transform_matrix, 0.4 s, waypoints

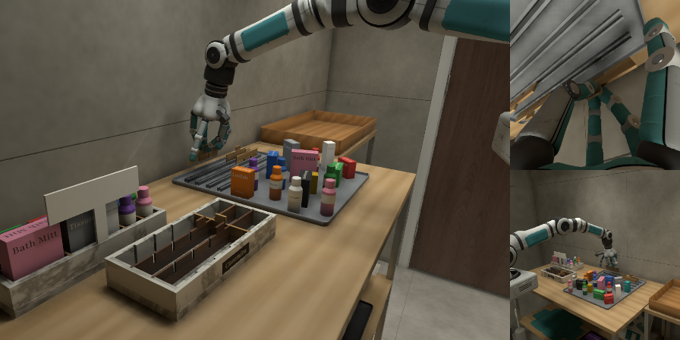R 833 -158 87, 21 -3 -98, 96 -17 21, 2, tips 0 -8 147, 89 -29 145, 7 7 147, -6 7 147, -43 -14 147. Base. Camera 377 707 354, 32 -89 -32, -94 -35 5
matrix: 0.170 0.963 0.208 0.833 0.985 -0.167 -0.032 -0.158 0.004 0.211 -0.978 0.087; gripper: 0.002; thumb: 0.000 -0.008 0.147; index: 0.089 -0.029 0.145; middle: 0.007 0.007 0.147; ring: -0.006 0.007 0.147; little: -0.043 -0.014 0.147
base: 0.000 0.000 0.000

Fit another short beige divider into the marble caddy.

matrix: 0.259 0.946 0.196 0.818 0.965 -0.263 -0.007 -0.125 0.045 0.191 -0.981 0.097; gripper: 0.000; thumb: 0.000 0.004 0.138; middle: -0.002 -0.001 0.140; ring: 0.003 0.000 0.141
